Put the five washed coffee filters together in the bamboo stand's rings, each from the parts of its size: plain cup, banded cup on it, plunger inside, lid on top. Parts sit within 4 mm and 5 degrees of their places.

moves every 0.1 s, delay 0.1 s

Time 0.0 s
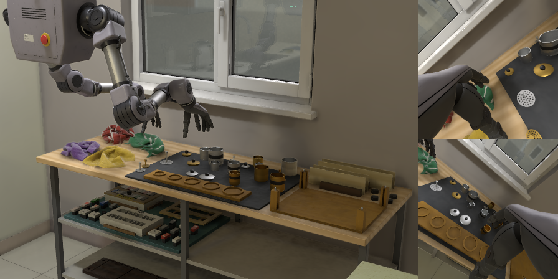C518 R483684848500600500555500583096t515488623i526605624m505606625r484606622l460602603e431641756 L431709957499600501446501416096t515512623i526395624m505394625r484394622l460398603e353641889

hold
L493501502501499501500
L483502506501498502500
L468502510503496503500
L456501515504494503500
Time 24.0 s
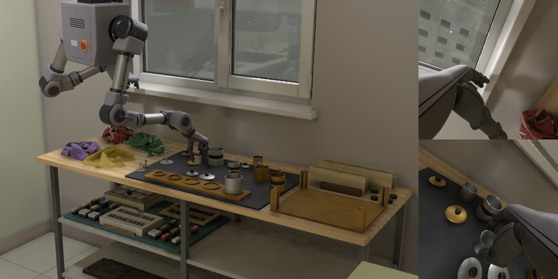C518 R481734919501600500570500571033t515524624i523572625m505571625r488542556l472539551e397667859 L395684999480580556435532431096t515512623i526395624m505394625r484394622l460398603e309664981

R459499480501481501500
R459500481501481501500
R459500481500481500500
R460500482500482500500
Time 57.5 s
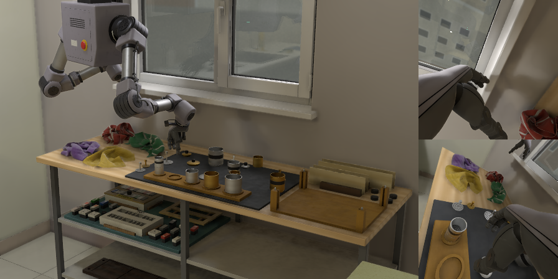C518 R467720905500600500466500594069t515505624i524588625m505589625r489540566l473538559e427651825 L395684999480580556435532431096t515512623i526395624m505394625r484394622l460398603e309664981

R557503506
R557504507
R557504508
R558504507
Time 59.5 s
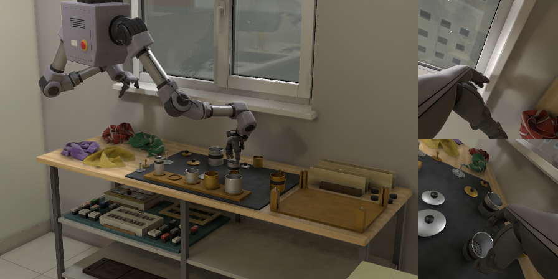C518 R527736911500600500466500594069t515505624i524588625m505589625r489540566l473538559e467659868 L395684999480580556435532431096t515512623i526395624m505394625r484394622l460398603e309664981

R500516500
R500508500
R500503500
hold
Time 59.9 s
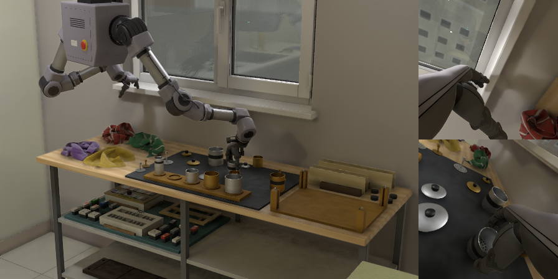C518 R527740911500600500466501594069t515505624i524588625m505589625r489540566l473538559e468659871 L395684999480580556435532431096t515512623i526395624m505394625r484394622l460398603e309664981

hold
Rt500502500i500497500m500498500
Rt500506500i499494500m500495500
Rt500509500i499491500m500492500
Rt500511500m500490500
Rt500504500i500495500m500495500
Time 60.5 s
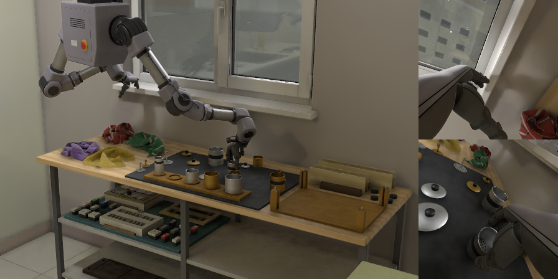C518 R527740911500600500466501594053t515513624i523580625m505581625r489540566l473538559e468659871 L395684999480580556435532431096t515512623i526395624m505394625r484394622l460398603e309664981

Rt500498500i500495500m500495500
Rt501504500i500498500m500498500
Rt501515499i500496500m500495499r500501498l500500498
Rt502524496i499493499m500492498r500500497
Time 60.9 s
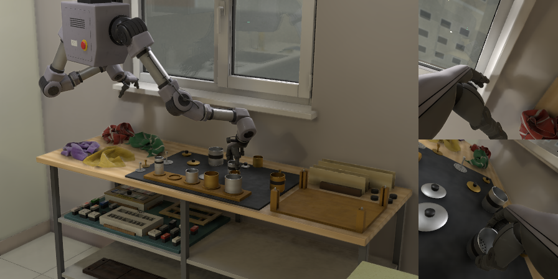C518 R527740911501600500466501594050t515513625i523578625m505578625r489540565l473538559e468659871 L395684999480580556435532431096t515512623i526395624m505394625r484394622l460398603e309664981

Rt502524495i499490498m500490497r500500497l500500497
R499499500t502524495i499487498m500487497r500500497
R496492497501499500500i499486498r500500497l500500498
R490485492501498500500r500500497l500500498
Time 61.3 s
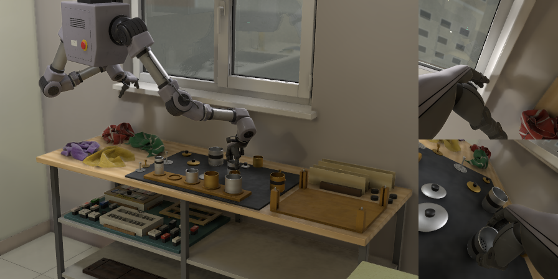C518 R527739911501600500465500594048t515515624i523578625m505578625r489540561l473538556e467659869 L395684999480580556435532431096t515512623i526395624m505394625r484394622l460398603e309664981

R478480482500496500500r500501497l500500498
R468479475500493500500
R462479471500491501500r500501497l500501498
R460479470500491501500
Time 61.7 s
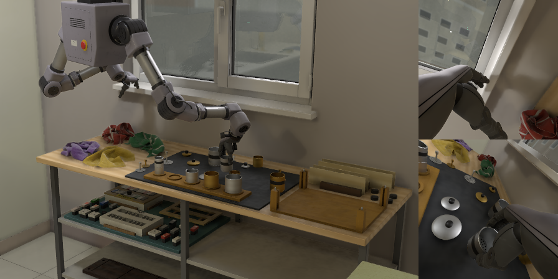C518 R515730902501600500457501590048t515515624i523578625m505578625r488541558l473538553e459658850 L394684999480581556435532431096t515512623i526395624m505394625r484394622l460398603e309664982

R459479469500491501500
R458479469501491501500r500501499l500501499
R460479469501492501500
R459480469500491501500
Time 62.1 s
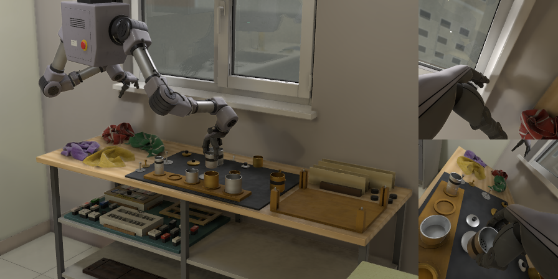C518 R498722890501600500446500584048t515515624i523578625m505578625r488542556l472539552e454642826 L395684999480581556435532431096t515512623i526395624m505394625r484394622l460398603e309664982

R459484469500491501500t501524495r500501500l500501499
R461490472501492501500
R473501479501494501500
R483510488500496501500
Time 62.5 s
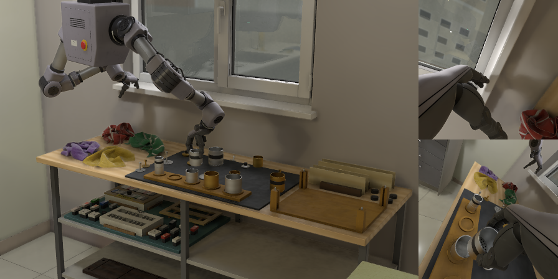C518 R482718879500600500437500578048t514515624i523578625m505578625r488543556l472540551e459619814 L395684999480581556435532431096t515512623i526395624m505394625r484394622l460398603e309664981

R492510495500498501500
R498504498500499500500
hold
hold
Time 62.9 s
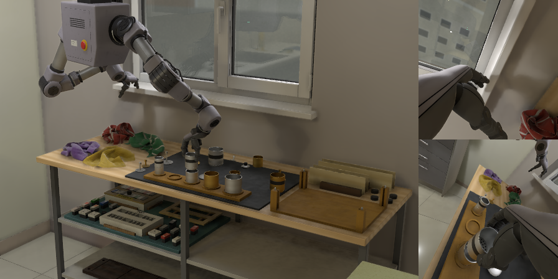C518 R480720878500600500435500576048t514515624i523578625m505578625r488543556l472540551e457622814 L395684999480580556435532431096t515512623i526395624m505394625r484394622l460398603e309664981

R500503500
R501506500
R501508499
R501508500t503524496
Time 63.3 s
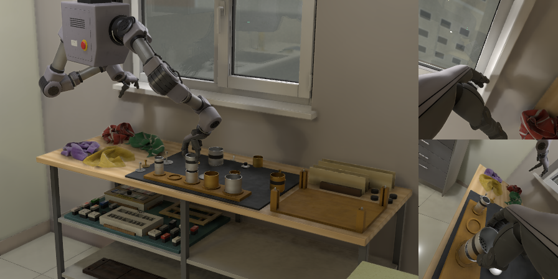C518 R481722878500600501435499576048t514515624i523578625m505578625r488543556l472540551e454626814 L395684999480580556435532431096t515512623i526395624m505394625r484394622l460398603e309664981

R500508500
R500507500
R500504500
hold
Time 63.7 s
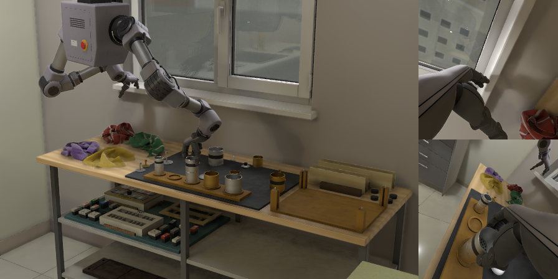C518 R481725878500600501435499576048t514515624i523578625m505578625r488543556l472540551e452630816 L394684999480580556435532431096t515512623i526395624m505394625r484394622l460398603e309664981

hold
hold
Rt502513499i500494500m500494499
Rt501500500i500499500m500499500
Rt500499500i500501500m500501500
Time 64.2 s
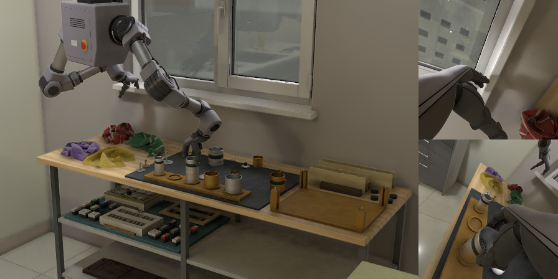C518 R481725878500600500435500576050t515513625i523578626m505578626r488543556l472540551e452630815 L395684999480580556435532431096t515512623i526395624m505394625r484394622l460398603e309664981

hold
Rt499500500i500501500m500501500
Ri500501500m500501500
Rt500496500i500505500m500505500
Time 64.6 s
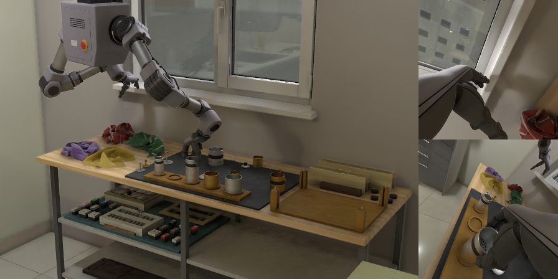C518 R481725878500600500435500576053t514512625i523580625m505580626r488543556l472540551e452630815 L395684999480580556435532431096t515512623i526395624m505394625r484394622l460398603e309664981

Rt501492500i501508500m500508500r500498504l500499504
Rt501491500i501510500m500510500r500499505l501497505
Rt501491500i501510500m500510500r500499505l501498506
Rt500492500i501509500m500509500r500499505l500499504
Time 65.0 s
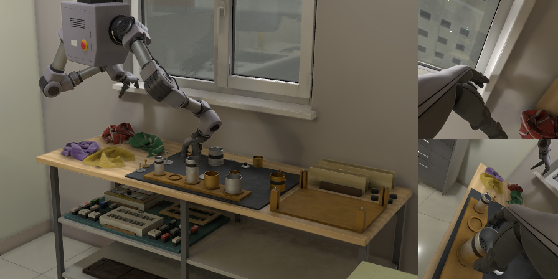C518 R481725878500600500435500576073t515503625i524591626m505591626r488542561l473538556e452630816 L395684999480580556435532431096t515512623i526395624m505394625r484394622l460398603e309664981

Rr500499504l500500503
Rr500499504l500500502
hold
R500495500
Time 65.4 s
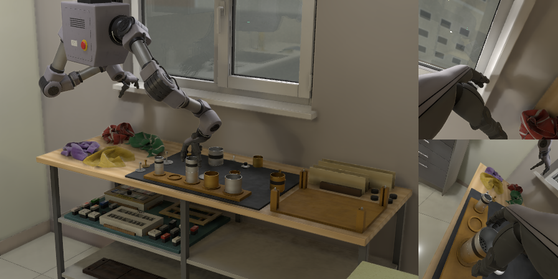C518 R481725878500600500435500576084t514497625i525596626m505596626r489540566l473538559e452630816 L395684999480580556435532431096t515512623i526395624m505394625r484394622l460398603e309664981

R500485500
R503476507500501500500
R508471519500502500500
R511476532500503500500
